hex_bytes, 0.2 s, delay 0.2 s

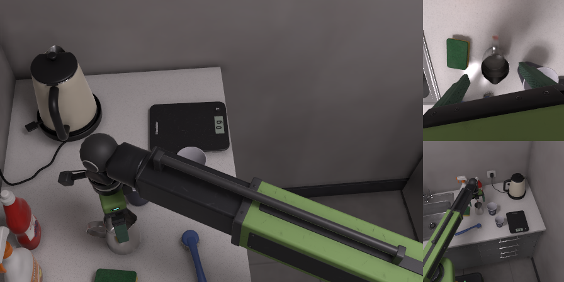R -198 1111 553, 0 100 0, -32 0 95, 110. Camera 1258, 1 83 56, 100 -1 0

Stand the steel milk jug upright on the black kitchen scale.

7FD7FF901800800800000
